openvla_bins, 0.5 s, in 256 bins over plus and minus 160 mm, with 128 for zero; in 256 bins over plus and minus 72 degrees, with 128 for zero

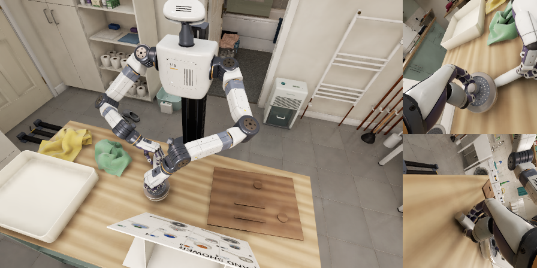R -226 135 999, 11 91 39, 99 -15 7, 21, tips 15 28 124, 21 63 125, 5 65 125, -12 61 122, -27 61 109. L -192 220 863, -4 69 72, 96 -17 21, 18, tips 13 -30 124, 25 -66 126, 6 -60 125, -10 -40 58, -21 -40 53. Base. Camera 845, 4 -69 -73

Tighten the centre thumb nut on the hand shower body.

128 128 128 128 128 128 17 128 128 128 128 128 128 128 128 128 128 128 128 128 128 128 128 128 128 124 183 186 10 129 128 128 128 128 128 128 127 128 128 127 127 128 127 127 128 128 128
